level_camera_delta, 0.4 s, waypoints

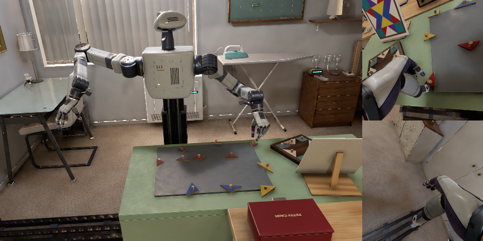R -619 663 1454, 0 100 0, -67 0 -74, 96, tips 15 -12 123, 21 106 124, 4 106 125, -13 107 122, -28 104 102. L 369 780 1444, -21 98 -1, -40 -8 91, 12, tips 15 -27 125, 15 -66 126, 6 -44 74, -10 -40 66, -21 -39 60. Base. Camera 1684, -2 42 91, 100 4 0

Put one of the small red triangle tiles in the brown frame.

R500500500 L496518499500500500497t500496500i500504500m500500500r500500500l499500500 B500500500
